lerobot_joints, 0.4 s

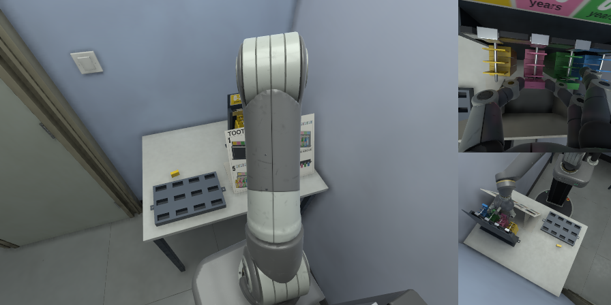R joints 11 27 -22 97 3 49 42, 621 -293 226, 25 -13 -96, -9 -99 11, 36, tips 0 -31 176, 30 94 177, 0 28 178, -30 99 175. Torso joints 753. Base. Head -23 49. Camera 11 126 819, 60 -26 -75, -39 -92 0
{"j1.pos": 10.7, "j2.pos": 27.2, "j3.pos": -22.0, "j4.pos": 96.9, "j5.pos": 2.8, "j6.pos": 49.2, "j7.pos": 42.0, "grip.pos": 23, "thumb_x.pos": 0.0, "thumb_y.pos": -30.6, "thumb_z.pos": 175.9, "index_x.pos": 30.3, "index_y.pos": 94.4, "index_z.pos": 176.6, "middle_x.pos": 0.0, "middle_y.pos": 28.4, "middle_z.pos": 177.5, "ring_x.pos": -30.3, "ring_y.pos": 99.2, "ring_z.pos": 175.0, "t1.pos": 752.9, "forward.pos": 0.0, "left.pos": 0.0, "turn_left.pos": 0.0, "pan.pos": -23.2, "tilt.pos": 48.9}

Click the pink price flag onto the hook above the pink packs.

{"j1.pos": 10.7, "j2.pos": 27.7, "j3.pos": -21.9, "j4.pos": 96.1, "j5.pos": 2.8, "j6.pos": 49.5, "j7.pos": 42.0, "grip.pos": 14, "thumb_x.pos": 0.0, "thumb_y.pos": -25.6, "thumb_z.pos": 174.6, "index_x.pos": 30.3, "index_y.pos": 94.3, "index_z.pos": 176.7, "middle_x.pos": 0.0, "middle_y.pos": 20.4, "middle_z.pos": 175.5, "ring_x.pos": -30.3, "ring_y.pos": 99.0, "ring_z.pos": 175.1, "t1.pos": 753.0, "forward.pos": 0.0, "left.pos": 0.0, "turn_left.pos": 0.0, "pan.pos": -23.0, "tilt.pos": 49.0}
